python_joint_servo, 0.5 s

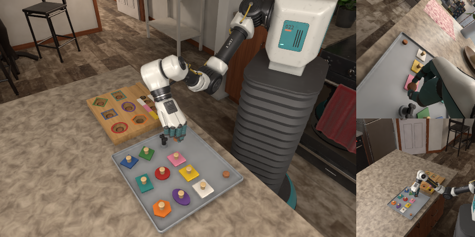R joints 44 13 87 46 -108 -46, 568 -218 74, 1 0 -100, 46 89 0, 7, tips 15 30 124, 16 61 126, 6 44 63, -10 41 56, -22 41 51. Torso joints 376. Base. Camera 1086 105 662, -66 -40 -64, -51 86 -1
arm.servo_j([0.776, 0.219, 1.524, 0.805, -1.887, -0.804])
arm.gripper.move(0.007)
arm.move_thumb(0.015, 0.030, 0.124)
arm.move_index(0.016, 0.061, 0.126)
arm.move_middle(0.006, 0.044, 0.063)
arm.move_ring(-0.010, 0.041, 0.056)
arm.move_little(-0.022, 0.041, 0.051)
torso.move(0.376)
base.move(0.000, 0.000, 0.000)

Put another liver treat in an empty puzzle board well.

arm.servo_j([0.740, 0.530, 1.471, 1.094, -1.846, -0.881])
arm.gripper.move(0.000)
arm.move_thumb(0.017, 0.041, 0.121)
arm.move_index(0.017, 0.050, 0.122)
arm.move_middle(0.006, 0.045, 0.063)
arm.move_ring(-0.010, 0.043, 0.056)
arm.move_little(-0.021, 0.041, 0.051)
